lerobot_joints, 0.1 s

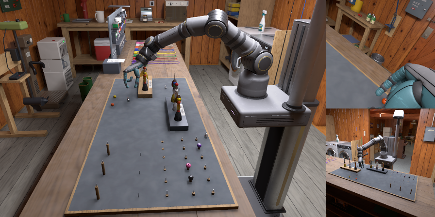R joints -13 48 -41 81 85 56 -66, 625 -19 124, 0 35 -94, 98 19 8, 14, tips 13 21 105, 13 58 106, 5 37 62. Torso joints 581. Base. Camera 535 999 535, -5 -88 -46, -100 5 0
{"j1.pos": -13.2, "j2.pos": 47.5, "j3.pos": -40.8, "j4.pos": 81.0, "j5.pos": 84.9, "j6.pos": 55.7, "j7.pos": -66.2, "grip.pos": 17, "thumb_x.pos": 12.7, "thumb_y.pos": 20.9, "thumb_z.pos": 104.9, "index_x.pos": 12.5, "index_y.pos": 57.7, "index_z.pos": 105.5, "middle_x.pos": 5.0, "middle_y.pos": 37.1, "middle_z.pos": 61.8, "t1.pos": 581.4, "forward.pos": 0.0, "left.pos": 0.0, "turn_left.pos": 0.0}

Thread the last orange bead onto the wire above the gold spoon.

{"j1.pos": -12.2, "j2.pos": 52.2, "j3.pos": -40.4, "j4.pos": 76.6, "j5.pos": 87.4, "j6.pos": 49.7, "j7.pos": -56.2, "grip.pos": 17, "thumb_x.pos": 13.4, "thumb_y.pos": 20.8, "thumb_z.pos": 104.9, "index_x.pos": 12.3, "index_y.pos": 57.7, "index_z.pos": 105.5, "middle_x.pos": 4.9, "middle_y.pos": 37.1, "middle_z.pos": 61.4, "t1.pos": 581.4, "forward.pos": 0.1, "left.pos": -0.2, "turn_left.pos": 0.0}
